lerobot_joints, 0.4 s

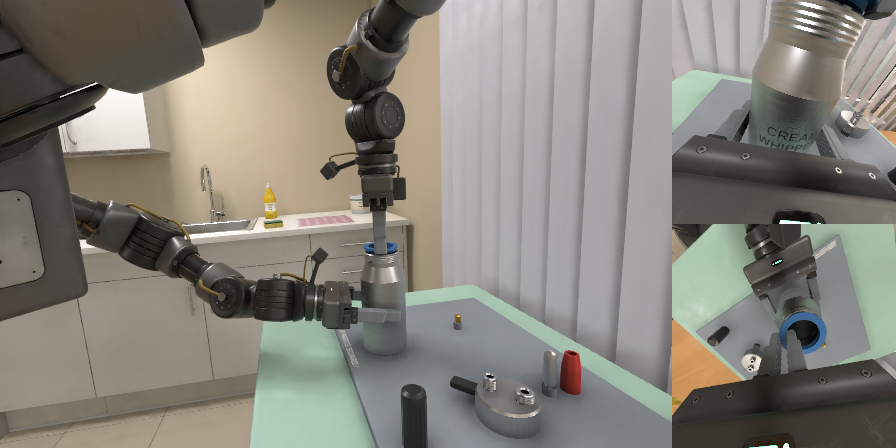R joints 119 34 -125 107 -67 18 -135, 516 -285 210, 0 0 -100, 91 41 0, 10. L joints 58 -9 -110 67 27 -21 -113, 545 -282 91, 55 -83 -12, -84 -55 0, 79. Torso joints 779. Base. Camera 12 -521 339, 83 53 -16, 53 -84 -6
{"right_j1.pos": 119.4, "right_j2.pos": 34.5, "right_j3.pos": -124.6, "right_j4.pos": 107.2, "right_j5.pos": -67.1, "right_j6.pos": 17.7, "right_j7.pos": -135.2, "right_grip.pos": 9, "left_j1.pos": 57.8, "left_j2.pos": -9.1, "left_j3.pos": -110.1, "left_j4.pos": 67.4, "left_j5.pos": 27.4, "left_j6.pos": -21.1, "left_j7.pos": -112.9, "left_grip.pos": 72, "t1.pos": 779.3, "forward.pos": 0.0, "left.pos": 0.0, "turn_left.pos": 0.0}

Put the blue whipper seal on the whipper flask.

{"right_j1.pos": 118.8, "right_j2.pos": 34.6, "right_j3.pos": -124.7, "right_j4.pos": 107.1, "right_j5.pos": -66.8, "right_j6.pos": 17.2, "right_j7.pos": -135.3, "right_grip.pos": 22, "left_j1.pos": 57.9, "left_j2.pos": -9.1, "left_j3.pos": -110.0, "left_j4.pos": 67.4, "left_j5.pos": 27.1, "left_j6.pos": -21.2, "left_j7.pos": -112.7, "left_grip.pos": 63, "t1.pos": 779.2, "forward.pos": -0.1, "left.pos": 0.0, "turn_left.pos": 0.0}
